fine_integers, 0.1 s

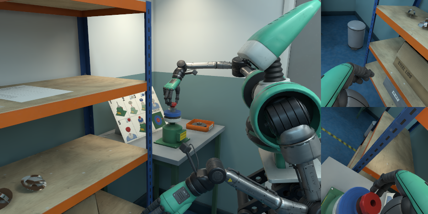R 505 -439 233, 0 -1 -100, 44 90 -1, 52, tips 15 14 125, 24 80 126, 6 80 125, -10 40 65, -21 39 59. L 415 303 76, 53 -47 -71, -53 -83 16, 96, tips 15 12 123, 21 -106 124, 4 -106 125, -13 -107 122, -28 -104 102. Base. Camera 246 1008 569, 22 -95 -24, -97 -22 0
50526,-43917,23318,-7173,-30581,128,5151,1500,1381,12467,2356,8040,12552,649,8023,12512,-1012,4003,6523,-2103,3874,5881,41534,30346,7581,25340,-6577,9615,9600,1504,1197,12309,2111,-10566,12424,399,-10620,12530,-1256,-10690,12154,-2816,-10437,10222,0,0,0

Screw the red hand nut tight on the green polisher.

50676,-43687,23379,1094,-31391,92,5137,1476,1348,12469,2408,7946,12548,649,8036,12555,-1014,4004,6599,-2086,3922,5908,41536,30362,7571,25336,-6580,9610,9600,1502,1195,12310,2112,-10562,12425,399,-10616,12531,-1257,-10692,12153,-2816,-10435,10224,14,4,3
